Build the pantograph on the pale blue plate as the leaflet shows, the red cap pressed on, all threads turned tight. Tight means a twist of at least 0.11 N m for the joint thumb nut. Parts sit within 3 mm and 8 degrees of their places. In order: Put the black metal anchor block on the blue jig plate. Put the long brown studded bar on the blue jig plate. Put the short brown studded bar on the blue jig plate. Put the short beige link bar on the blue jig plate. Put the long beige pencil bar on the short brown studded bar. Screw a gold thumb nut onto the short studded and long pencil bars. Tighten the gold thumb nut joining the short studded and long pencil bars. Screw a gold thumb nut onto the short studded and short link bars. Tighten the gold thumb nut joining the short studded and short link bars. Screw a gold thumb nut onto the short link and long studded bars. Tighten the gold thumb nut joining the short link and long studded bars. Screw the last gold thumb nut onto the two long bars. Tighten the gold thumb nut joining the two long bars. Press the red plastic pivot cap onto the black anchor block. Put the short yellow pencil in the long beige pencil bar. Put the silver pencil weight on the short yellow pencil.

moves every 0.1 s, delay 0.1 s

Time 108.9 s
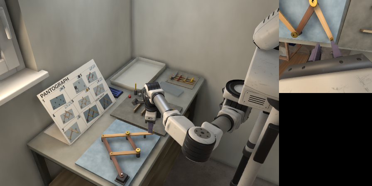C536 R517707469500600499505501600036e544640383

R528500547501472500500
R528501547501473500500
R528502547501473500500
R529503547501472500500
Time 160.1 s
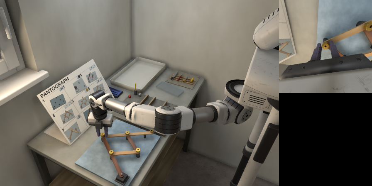C536 R453718463500600501600500501026e524642408

R500500500500529500500
R500500500500550500492
R500500500500556500500
R500500500500558500492
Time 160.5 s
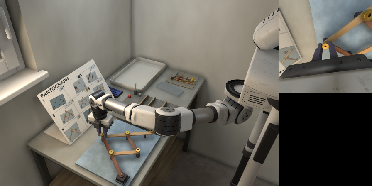C536 R453718463500600501585501447021e524644408

R500500500500558500500
R500500500500558500500
R500500500500558500500
R500500500500558500500
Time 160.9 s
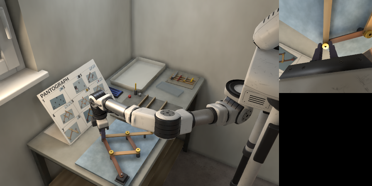C536 R453718463500600501528501404021e524646407

R500500500500558500500
R500500500500558500500
R500500500500558500500
R500500500500558500500
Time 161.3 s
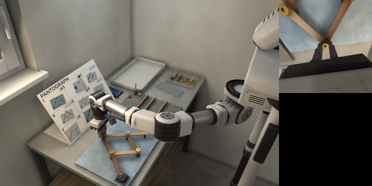C536 R453718463500600501447500415021e524648406

R500500500500558500500
R500500500500558500500
R500500500500558500500
R500500500500558500500
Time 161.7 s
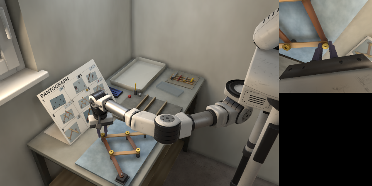C536 R453718463500600501402500482021e524651406

R500500500500558500500
R500500500500558500500
R500500500500558500500
R500500500500558500500
